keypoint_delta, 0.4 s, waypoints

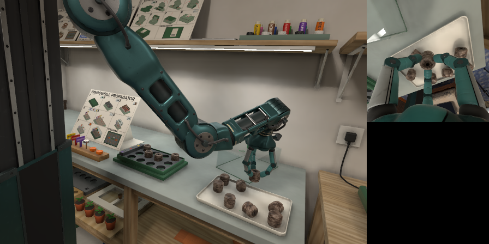R 281 327 677, 1 100 0, -1 0 -100, 29, tips 0 -24 151, 19 11 151, -20 12 151. Base. Camera 421, 2 24 97, 100 -7 0

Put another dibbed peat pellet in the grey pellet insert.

R364482595483499480510499515t500507497i491495496m509495496 B500500500
